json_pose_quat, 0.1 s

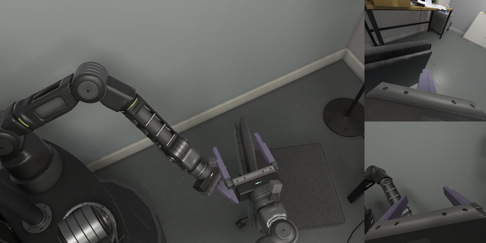R 500 -311 909, 41 91 -7, 91 -41 -2, 110. L 462 -357 627, 20 -77 -60, -97 -25 0, 0. Camera 128 -581 1859, 29 40 -87, 72 -69 -7
{"right": {"position": [0.500, -0.311, 0.909], "rotation": [0.375, -0.617, -0.391, -0.571], "gripper": 0.110}, "left": {"position": [0.462, -0.357, 0.627], "rotation": [0.275, 0.707, -0.549, 0.352], "gripper": 0.000}}

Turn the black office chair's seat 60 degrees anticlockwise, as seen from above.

{"right": {"position": [0.499, -0.311, 0.909], "rotation": [0.374, -0.617, -0.392, -0.571]}, "left": {"position": [0.434, -0.335, 0.627], "rotation": [0.275, 0.707, -0.549, 0.351], "gripper": 0.040}}
